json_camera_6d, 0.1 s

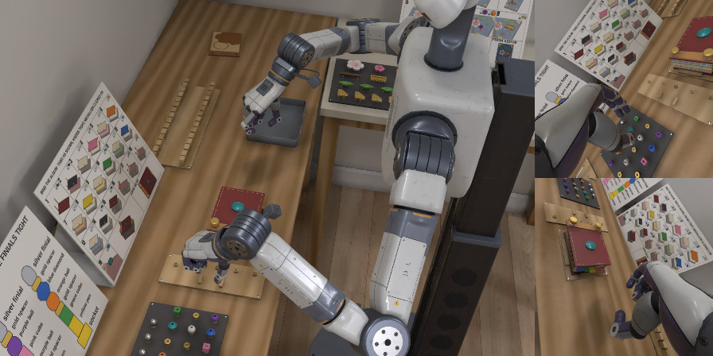R -16 -121 1887, -6 75 66, -80 36 -48, 26, tips 16 18 106, 16 75 107, 6 43 74, -10 40 66, -21 39 59. L -119 192 1516, -6 75 66, 77 46 -45, 32, tips 15 -23 124, 24 -70 125, 6 -70 125, -10 -40 66, -22 -39 59. Base. Camera 1325, 6 -75 -66
{"right": {"position": [-0.016, -0.121, 1.887], "rotation": [0.593, 0.555, -0.583, -0.803, 0.356, -0.479], "gripper": 0.026, "thumb": [0.016, 0.018, 0.106], "index": [0.016, 0.075, 0.107], "middle": [0.006, 0.043, 0.074], "ring": [-0.010, 0.040, 0.066], "little": [-0.021, 0.039, 0.059]}, "left": {"position": [-0.119, 0.192, 1.516], "rotation": [0.638, -0.481, 0.601, 0.767, 0.459, -0.448], "gripper": 0.032, "thumb": [0.015, -0.023, 0.124], "index": [0.024, -0.070, 0.125], "middle": [0.006, -0.070, 0.125], "ring": [-0.010, -0.040, 0.066], "little": [-0.022, -0.039, 0.059]}, "base": [0.000, 0.000, 0.000]}

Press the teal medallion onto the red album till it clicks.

{"right": {"position": [-0.015, -0.124, 1.889], "rotation": [0.579, 0.563, -0.589, -0.814, 0.355, -0.461], "gripper": 0.026, "thumb": [0.016, 0.018, 0.106], "index": [0.016, 0.075, 0.107], "middle": [0.006, 0.043, 0.074], "ring": [-0.010, 0.040, 0.066], "little": [-0.021, 0.039, 0.060]}, "left": {"position": [-0.120, 0.192, 1.515], "rotation": [0.638, -0.480, 0.601, 0.767, 0.457, -0.449], "gripper": 0.032, "thumb": [0.015, -0.024, 0.124], "index": [0.024, -0.070, 0.125], "middle": [0.006, -0.070, 0.125], "ring": [-0.010, -0.041, 0.066], "little": [-0.022, -0.039, 0.059]}, "base": [0.000, 0.000, 0.000]}
